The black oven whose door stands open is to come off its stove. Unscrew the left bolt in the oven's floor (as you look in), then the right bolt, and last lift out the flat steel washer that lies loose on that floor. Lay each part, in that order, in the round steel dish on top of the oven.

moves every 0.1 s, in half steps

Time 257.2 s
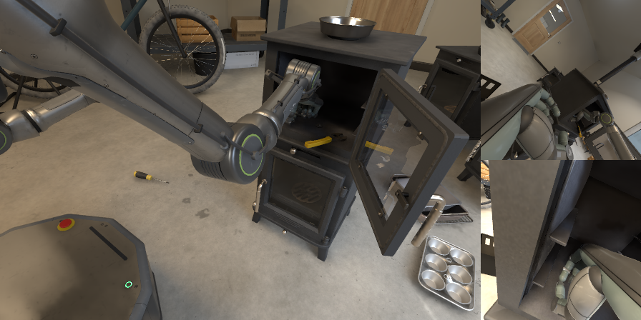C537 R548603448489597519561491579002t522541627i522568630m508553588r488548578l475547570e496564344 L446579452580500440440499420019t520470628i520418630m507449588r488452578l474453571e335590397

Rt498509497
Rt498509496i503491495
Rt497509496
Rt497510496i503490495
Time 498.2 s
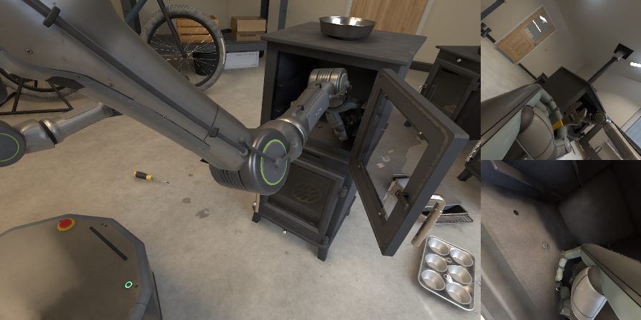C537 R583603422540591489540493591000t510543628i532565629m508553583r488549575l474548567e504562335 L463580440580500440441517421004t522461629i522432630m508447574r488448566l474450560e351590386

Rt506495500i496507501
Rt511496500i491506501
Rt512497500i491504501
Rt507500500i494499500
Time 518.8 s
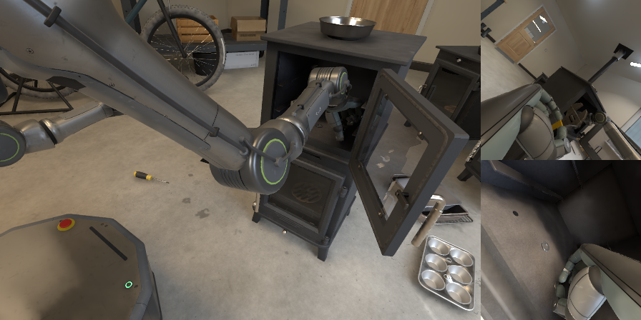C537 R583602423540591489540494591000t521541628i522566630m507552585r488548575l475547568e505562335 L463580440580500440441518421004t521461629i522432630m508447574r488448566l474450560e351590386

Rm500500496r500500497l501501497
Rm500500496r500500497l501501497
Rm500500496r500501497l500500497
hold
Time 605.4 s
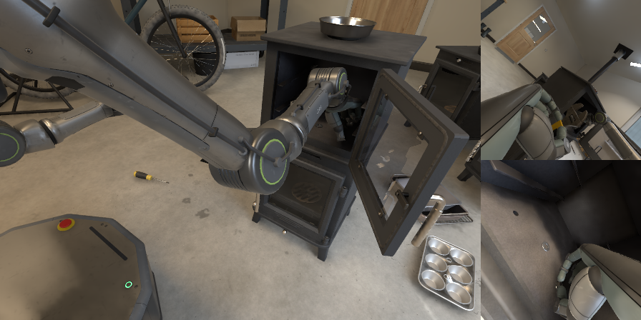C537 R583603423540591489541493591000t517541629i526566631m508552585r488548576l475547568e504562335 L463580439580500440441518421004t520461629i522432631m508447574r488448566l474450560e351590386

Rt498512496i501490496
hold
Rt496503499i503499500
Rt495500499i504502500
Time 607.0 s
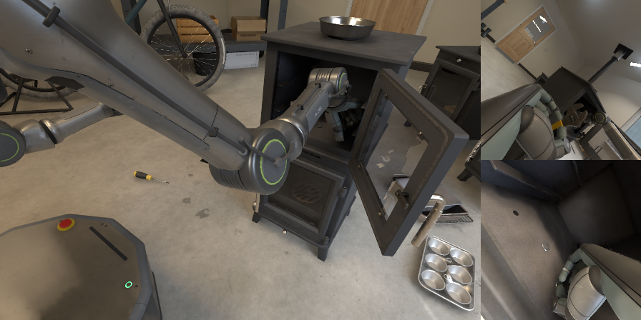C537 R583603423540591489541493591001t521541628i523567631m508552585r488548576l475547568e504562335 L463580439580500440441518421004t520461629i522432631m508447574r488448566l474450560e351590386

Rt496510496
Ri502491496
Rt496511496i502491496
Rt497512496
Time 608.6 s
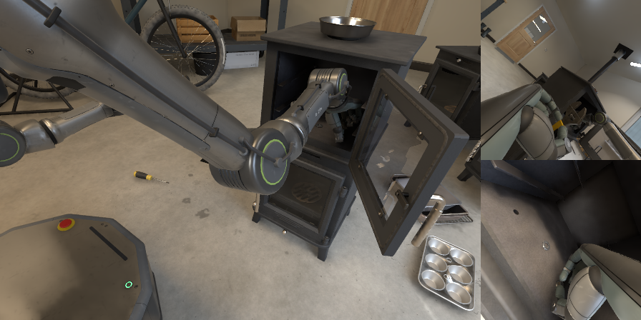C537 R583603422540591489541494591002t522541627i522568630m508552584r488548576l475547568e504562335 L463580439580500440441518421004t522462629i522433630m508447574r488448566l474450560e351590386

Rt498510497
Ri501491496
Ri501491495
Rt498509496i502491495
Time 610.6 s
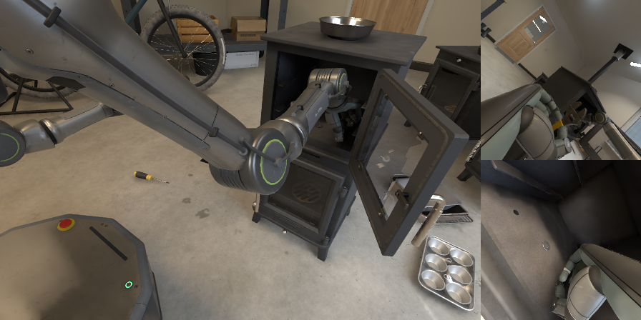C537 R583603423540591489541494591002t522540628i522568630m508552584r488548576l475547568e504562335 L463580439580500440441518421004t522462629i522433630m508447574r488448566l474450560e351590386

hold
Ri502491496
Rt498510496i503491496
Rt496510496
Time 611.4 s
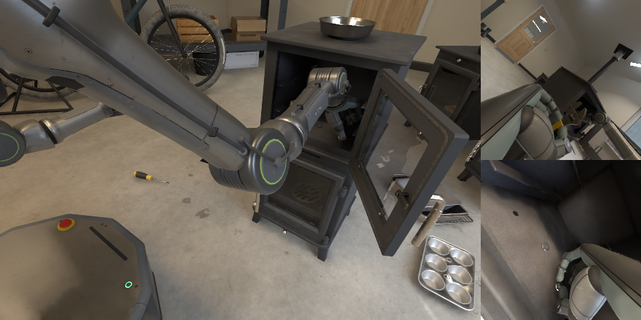C537 R583602423540591489541493591000t514543629i529564630m508552585r488548576l475547568e504562335 L463580439580500440441518421004t522462629i522433630m508447574r488448566l474450560e351590386

Rt496503499i502499500
Rt495501499i503501500
Rt495499499i504503500
Rt499497500i503504501
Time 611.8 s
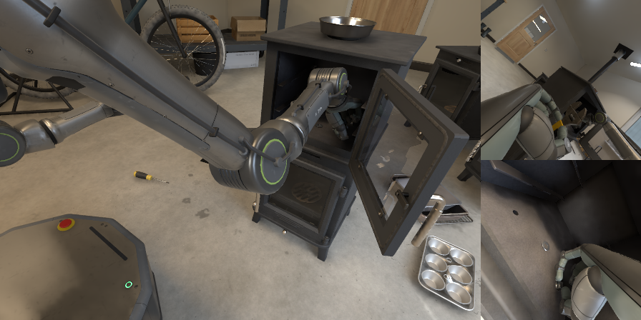C537 R583603423540591489541494591000t508543628i532564629m508552585r488548576l475547568e504562335 L463580440580500440441518421004t522462629i522433630m508447574r488448566l474450560e351590386

Rt504495500i498507502
Rt510495500i492507501
Rt512496500i490506501
Rt509499500i493501500
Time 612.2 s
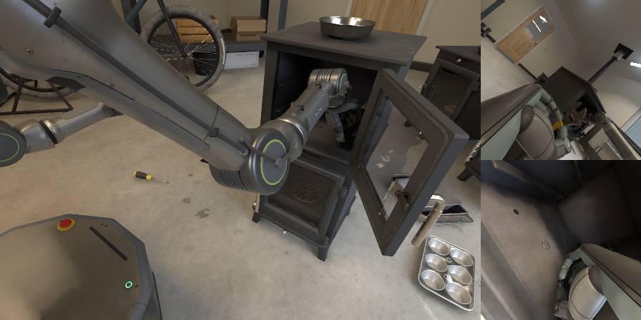C537 R583603422540591489541494591007t519538628i523572630m508552585r488548576l475547568e504562335 L463580440580500440441518421004t522462629i522433630m508447574r488448566l474450560e351590386

Rt504503499i497495499
Rt501509497i500490497
Rt501511497i502489497
Rt499510496i502490496
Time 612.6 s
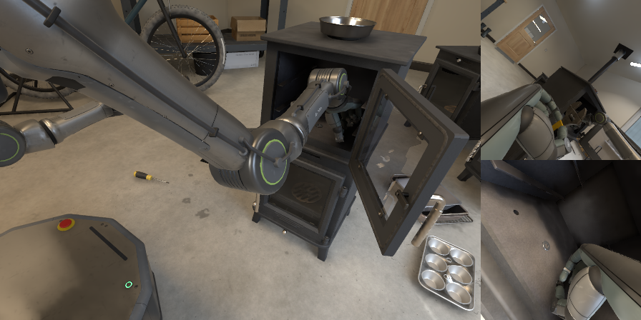C537 R583603422540591489541494591003t521539629i522569631m508552585r488548576l475547568e504562335 L463580439580500440441518421004t522462629i522433630m508447574r488448566l474450560e351590386

hold
Rt498511496i502490495
Rt497511496
Rt497510497i503489495
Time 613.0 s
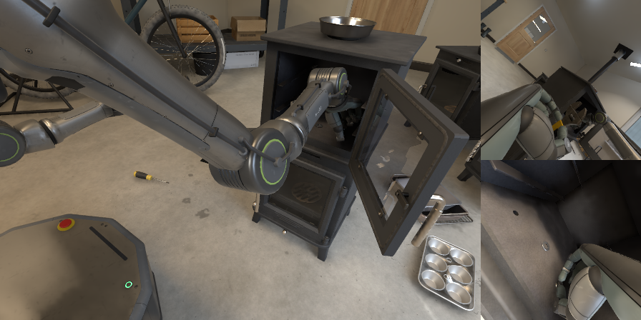C537 R583603423540591489541494591001t518541628i524568631m508552585r488548576l475547568e504562335 L463580439580500440441518421004t522462629i522433630m508447574r488448566l474450560e351590386

Rt497511496i503489495 Lt501476486
Rt498512496
Rt499513495i500490496
hold
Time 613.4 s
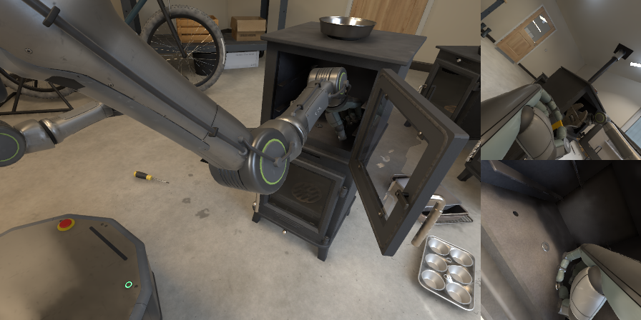C537 R583603423540591489541493591000t513543629i529564630m508552585r488548576l475547568e504562335 L463580439580500440441518421004t520461629i522432630m508447574r488448566l474450560e351590386

Rt496502499i503500500
Rt495500499i504503501
Rt496498499i504504501
Rt501495499i500506501
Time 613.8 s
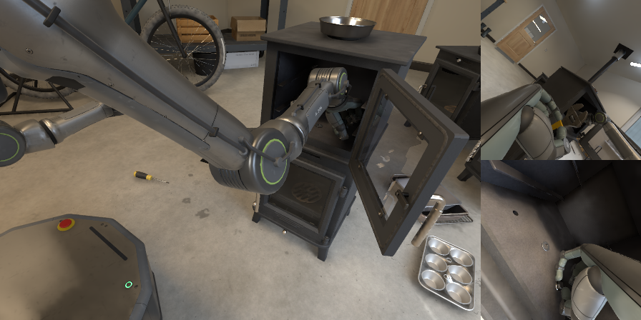C537 R583603423540591489541494591000t508542628i532565630m508552585r488548576l475547568e504562335 L463580440580500440441518421004t520461629i522432631m508447574r488448566l474450560e351590386

Rt508495500i495507501
Rt512496500i490506501
Rt511498500i491503501
Rt506501499i495498499
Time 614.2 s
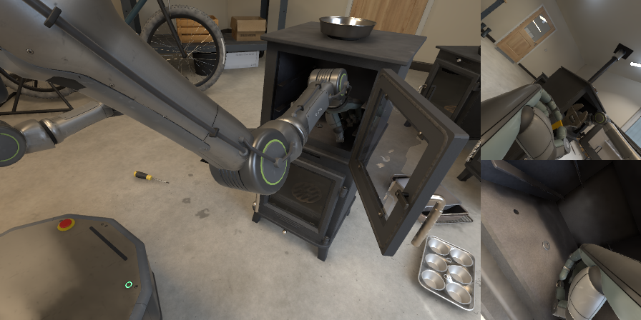C537 R583603422540591489541494591006t521538628i522572631m508552585r488548576l475547568e504562335 L463580440580500440441518421004t520461629i522432631m508447574r488448566l474450560e351590386

Rt502507498i499493498
Rt501511497i502489497
Rt499510497i502490497
hold
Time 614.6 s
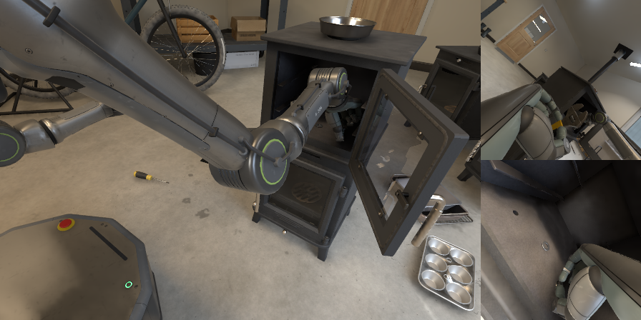C537 R583603423540591489541493591001t521540628i522568631m508552585r488548576l475547568e504562335 L463580439580500440441518421004t520461629i522432631m508447574r488448566l474450560e351590386

Rt498509497
Rt497510496i502491496
Ri503491496
Rt497511496
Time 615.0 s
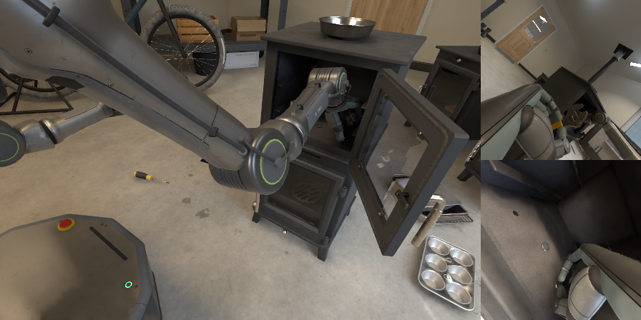C537 R583603423540591489541493591001t518541629i525567631m508552585r488548576l475547568e504562335 L463580439580500440441518421004t520461629i522432631m508447574r488448566l474450560e351590386

Rt497512496i502490496
Ri501490496
Rt499513495
Rt496503499i502499500
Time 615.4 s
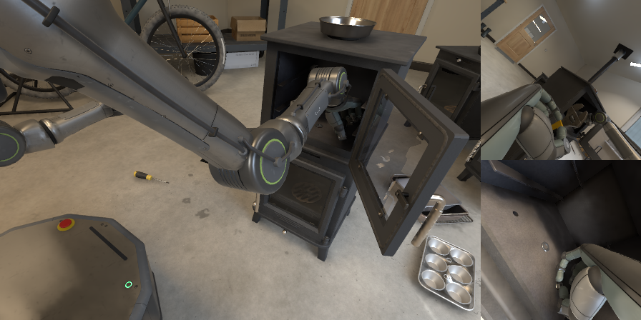C537 R583602423540591489541493591000t513543629i530563630m508552585r488548576l475547568e504562335 L463580439580500440441518421004t520461629i522432631m508447574r488448566l474450560e351590386

Rt495501499i503502500
Rt495499499i504504501
Rt499497499i502505501
Rt505495500i497507502
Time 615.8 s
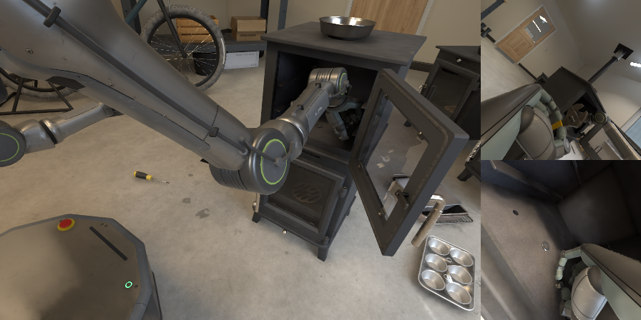C537 R583603423540591489541494591000t509542628i532566630m508552585r488548576l475547568e504562335 L463580440580500440441518421004t520461629i522432631m508447574r488448566l474450560e351590386

Rt510495500i491506501
Rt512496500i490505501
Rt508499500i493500500
Rt504505498i498495498
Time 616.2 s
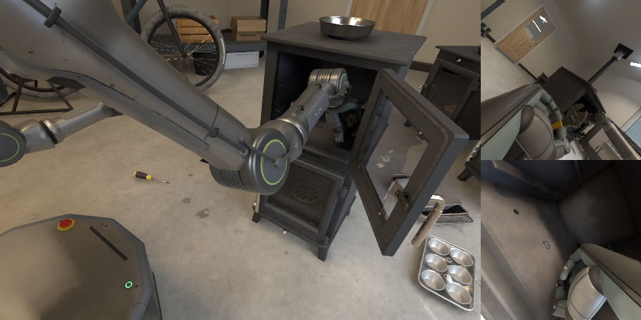C537 R583603422540591489541494591006t521538628i521571631m508552584r488548576l475547568e504562335 L463580440580500440441518421004t520461629i522432631m508447574r488448566l474450560e351590386

Rt501510497i501490497
Rt501511497i502489497
Rt499510497i502490496
Rt498511496
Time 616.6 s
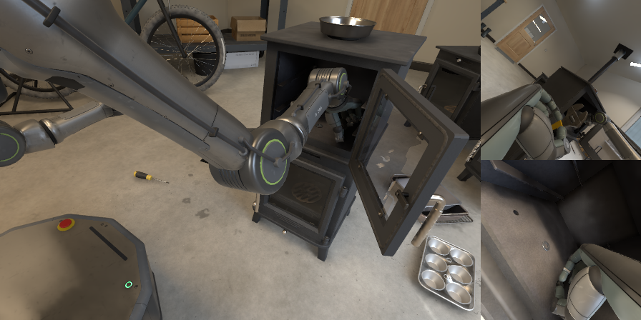C537 R583603422540591489541494591003t521539629i522569631m508552585r488548576l475547568e504562335 L463580439580500440441518421004t520461629i522432631m508447574r488448566l474450560e351590386

Ri502490495
Rt497512495i503490495
Rt497512495i504489495
Rt497513495
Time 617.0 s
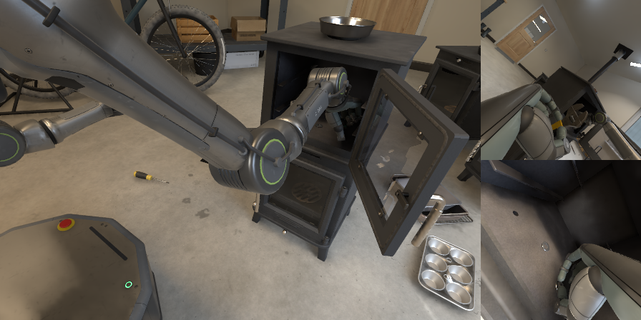C537 R583602423540591489541493591000t516541628i527566630m508552585r488548576l475547568e504562335 L463580439580500440441518421004t520461629i522432631m508447574r488448566l474450560e351590386

Rt498512496i501490496
Rt499512496
Ri499491496
Rt496502499i503501500
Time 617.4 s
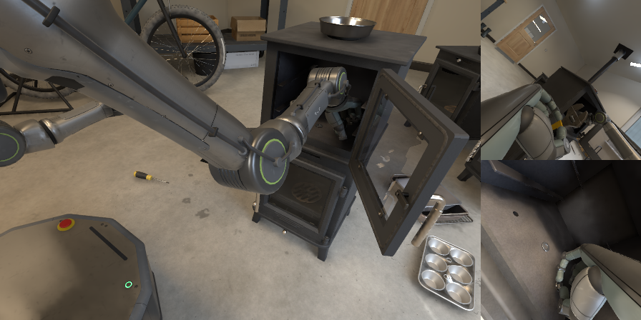C537 R583602423540591489541493591000t512543629i530563630m508552585r488548576l475547568e504562335 L463580440580500440441518421004t520461629i522432631m508447574r488448566l474450560e351590386

Rt495499499i504503501
Rt497498499i503505501
Rt502495500i499507502
Rt509495500i494508502
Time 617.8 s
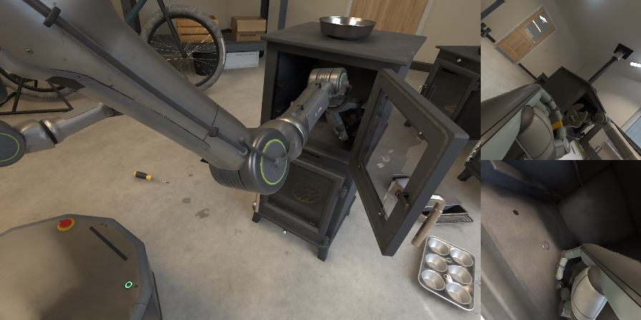C537 R583603422540591489541494591002t510540628i531568630m508552585r488548576l475547568e504562335 L463580440580500440441518421004t520461629i522432631m508447574r488448566l474450560e351590386

Rt512496500i490506501
Rt510498500i492502500
Rt505502499i496497499
Rt502508498i500491498
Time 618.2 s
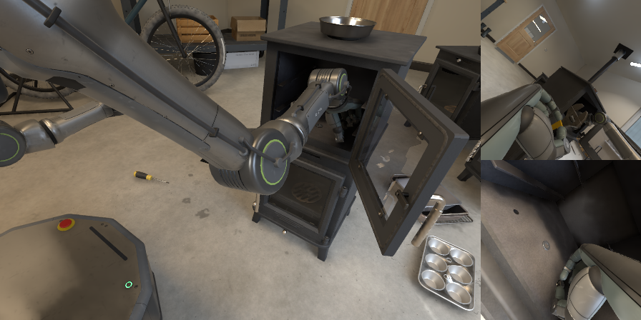C537 R583603422540591489541494591004t521539628i522570630m508552584r488548576l475547568e504562335 L463580439580500440441518421004t520461629i522432631m508447574r488448566l474450560e351590386

Rt501511497i501489497
Rt499510497i502490497
Ri502490496
Rt498511495
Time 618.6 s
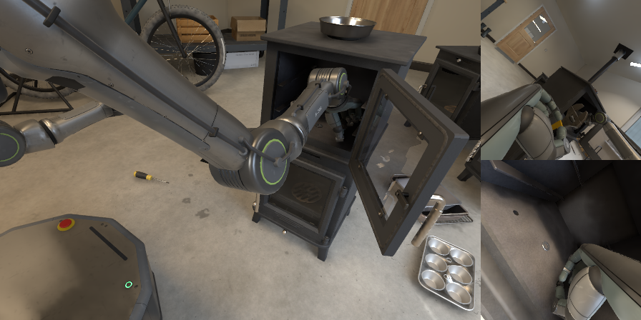C537 R583603423540591489541494591003t521539629i522568631m508552585r488548576l475547568e504562335 L463580439580500440441518421004t520461629i522432631m508447574r488448566l474450560e351590386

Rt498511495i503490495
Rt497512495
Rt497513495i503489495
Rt498514495
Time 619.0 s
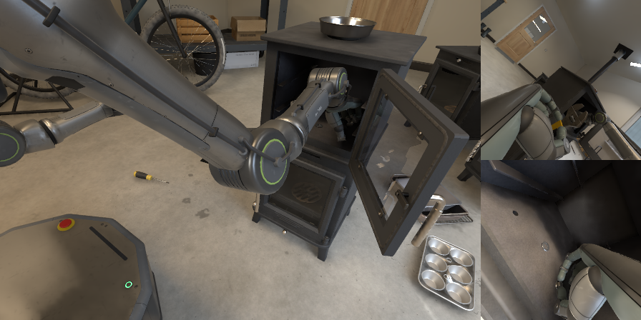C537 R583603423540591489541493591002t515540630i527567630m508552585r488548576l475547568e504562335 L463580439580500440441518421004t520461629i522432631m508447574r488448566l474450560e351590386

Rt499514495i501489496
hold
Rt496505497i503499500
Rt495500498i504503501
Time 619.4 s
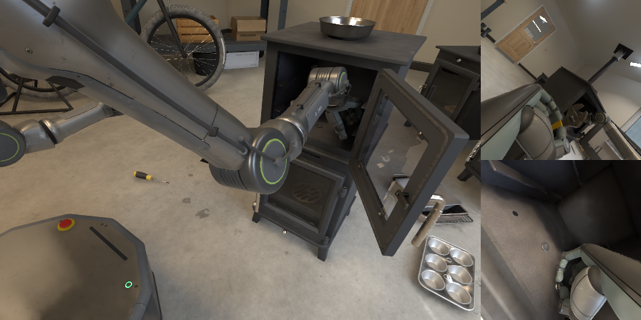C537 R583602423540591489541493591000t511543629i530563629m508552585r488548576l475547568e504562335 L463580439580500440441518421004t520461629i522432631m508447574r488448566l474450560e351590386

Rt496499499i504504501
Rt500496499i501506501
Rt506495500i495507502 Lt504476486
Rt511495500i490506501
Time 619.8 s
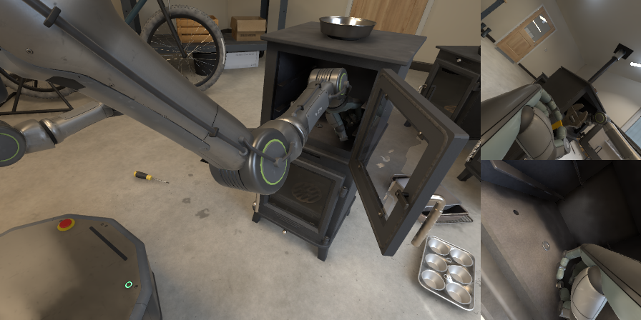C537 R583603422540591489541494591004t512539628i529570630m508552585r488548576l475547568e504562335 L463580440580500440441518421004t520461629i522432631m508447574r488448566l474450560e351590386

Rt512497500i491504501
Rt507500499i495499499
Rt503506498i499493498
Rt501510497i501489497
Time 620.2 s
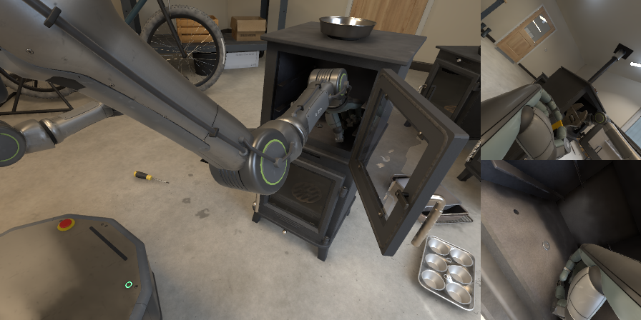C537 R583603422540591489541494591004t521539627i522569630m508552584r488548576l475547568e504562335 L463580439580500440441518421004t520461629i522432630m508447574r488448566l474450560e351590386

Rt499510498i502490497
Rt499510497i502490496
Rt498509497
Rt497509497i502490495
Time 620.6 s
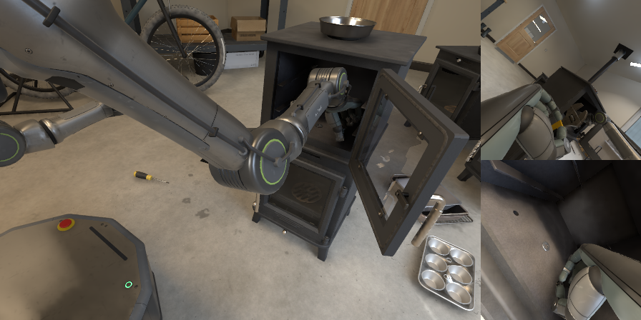C537 R583603423540591489541494591002t521541628i522569632m508552585r488548576l475547568e504562335 L463580439580500440441518421004t520461629i522432630m508447574r488448566l474450560e351590386

Rt497510497i503489495
Rt497511497
Rt497512496i502489495
Ri501490496
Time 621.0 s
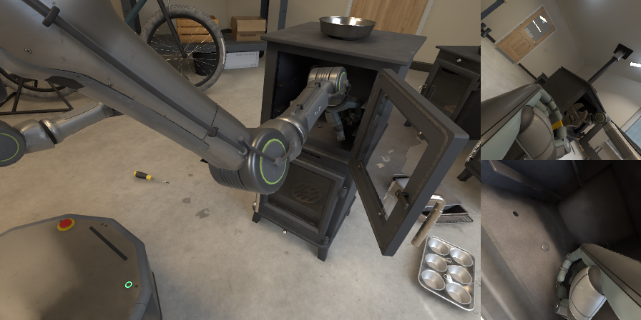C537 R583602423540591489541493591000t515541629i526566630m508552585r488548576l475547568e504562335 L463580440580500440441518421004t520461629i522432630m508447574r488448566l474450560e351590386

Rt499513495i501490496
Rt501510496i500493497
Rt500506497i501496498
Rt496502499i502502500
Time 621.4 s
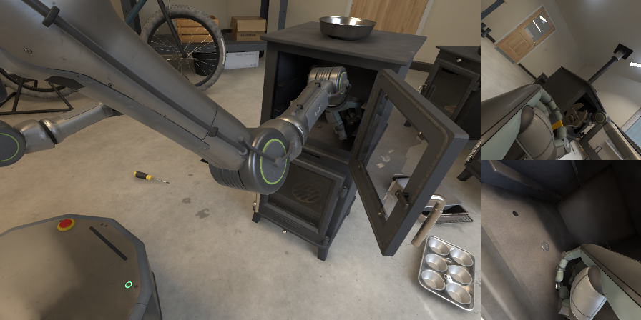C537 R583602423540591489541493591000t512543629i530563629m508552585r488548576l475547568e504562335 L463580439580500440441518421004t520461629i522432630m508447574r488448566l474450560e351590386

Rt495499499i504504501
Rt498497499i502506501
Rt504495500i498508502
Rt509495500i493507501
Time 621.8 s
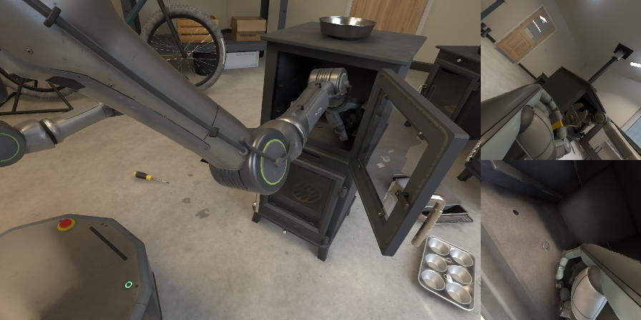C537 R583603422540591489541494591003t511540628i530569630m508552585r488548576l475547568e504562335 L463580440580500440441518421004t520461629i522432630m508447574r488448566l474450560e351590386

Rt511496500i491505501
Rt499501500i501500500
Rt502500501i499501500m500500503r500500501l500500501
Rt502500500i496502499m499500504r500500503l500500502
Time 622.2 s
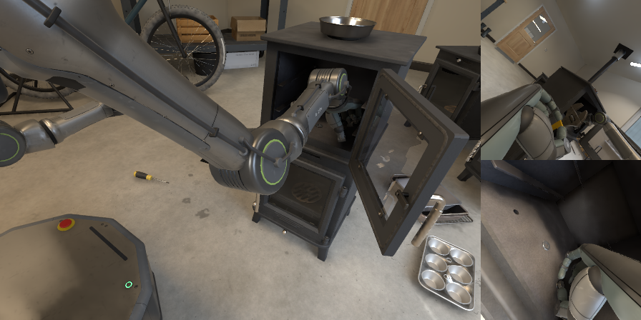C537 R583603422540591489541494591006t517538628i526572630m508552586r488548577l475547569e504562335 L463580439580500440441518421004t520461629i522432630m508447574r488448566l474450560e351590386

Rt505499500
Rl500499502
R498494499
hold
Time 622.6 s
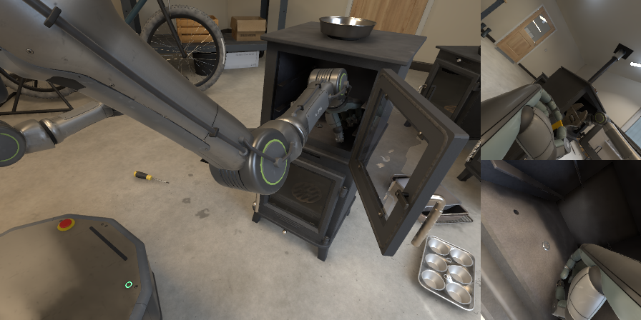C537 R583603422540591489541494591007t520538628i521574629m507552588r488548579l475546571e504562335 L463580439580500440441518421004t520461629i522432630m508447574r488448566l474450560e351590386

hold
R498496499500498500500
hold
hold
hold
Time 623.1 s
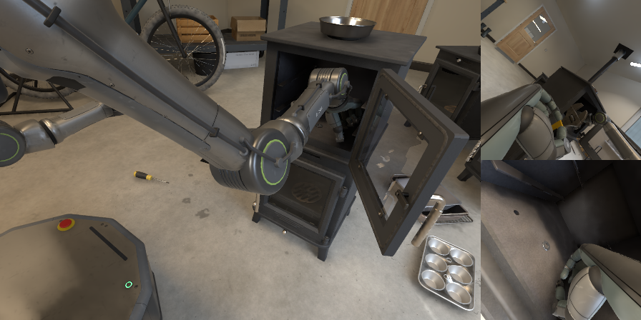C537 R583603422540591489540494591007t520538628i521574629m507552588r488548579l475546571e505562335 L463580439580500440441518421004t520461629i522432630m508447574r488448566l474450560e351590386

Rt500503500i500498500
Rt500505500i500495500
Rt500505500
Rt500499500i500495500
Ri501495500
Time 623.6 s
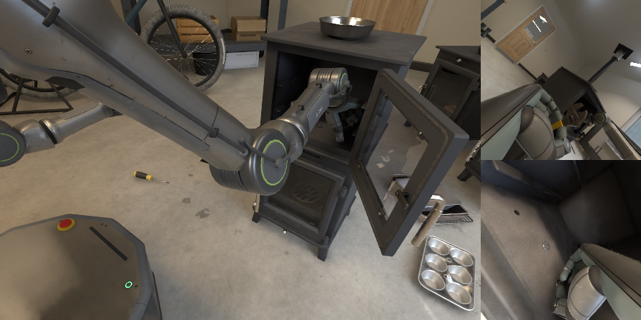C537 R583603422540591489540494591003t521540629i521570630m507552588r488548579l475546571e505562335 L463580439580500440441518421004t520461629i522432630m508447574r488448566l474450560e351590386

Ri501495500
Rt500502499i500498499r500500499l500500499
Rt500505498i500498497m500500497r500500497l500501498
Rm500500496r500500496l501500497
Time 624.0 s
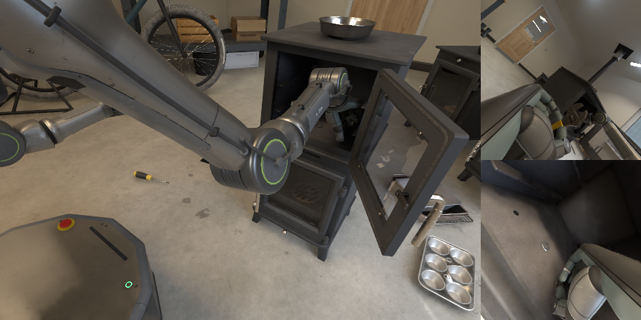C537 R583603423540591489540494591003t520539628i522568630m507552588r488548578l474546570e505562335 L463580440580500440441518421004t520461629i522432630m508447574r488448566l474450560e351590386

Rt501505498i501496498l501501497
Rt501505499m500500496r500500497l501501497
Rr500501497
Rm500500497l500501498
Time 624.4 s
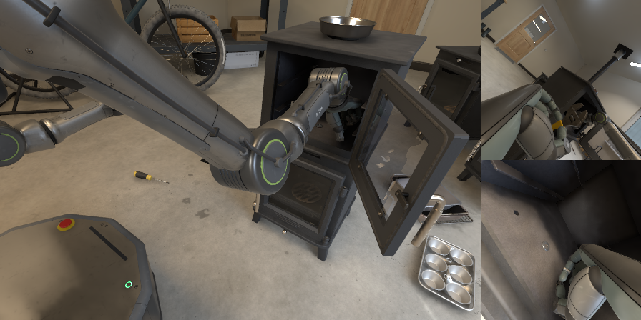C537 R583603422540591489540494591001t521541628i522568630m507552582r488548574l475548566e505562335 L463580439580500440441518421004t520461629i522432630m508447574r488448566l474450560e351590386

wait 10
Rt501506498i501495498m500500501r500500501l500500501
Rt500498500i500503500m500500503r500500502l500500502
Rt500496500i500505500m500500504r500500503l500500503
Rm500500504r500500503
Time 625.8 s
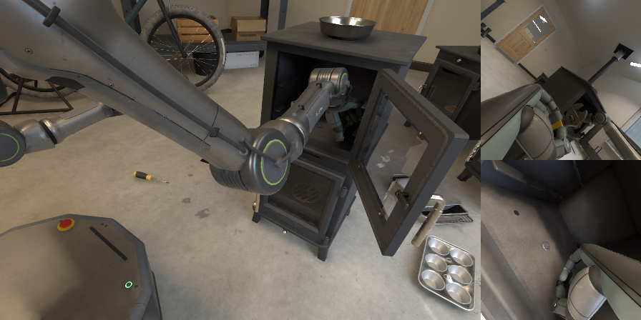C537 R583603422539591489540494591004t521540627i522570630m507552584r489549575l474548567e505562335 L463580440580500440441518421004t520461629i522432630m508447574r488448566l474450560e351590386

Rt501497500r500500503l501500502
Ri499501500m500500502r500500503l501500502
Rm500501502
Rt501502499i500497499r500500502l500500502
Rt501507498i501492498m500501502
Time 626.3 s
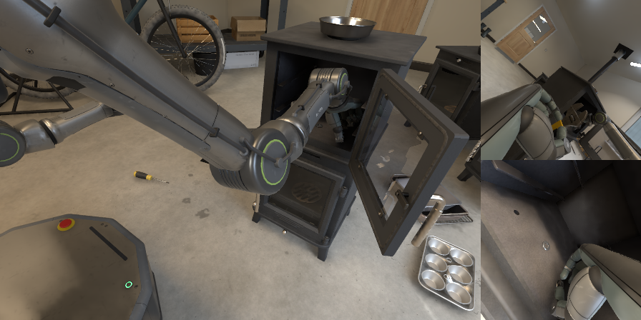C537 R583603422540591489540494591008t522537627i521573630m507552587r489549579l475548570e505562335 L463580440580500440441518421004t520461629i522432630m508447574r488448566l474450560e351590386

Rt501511497i502488497
Rt498510498i501490497r500500501
hold
Ri502492496m500500501
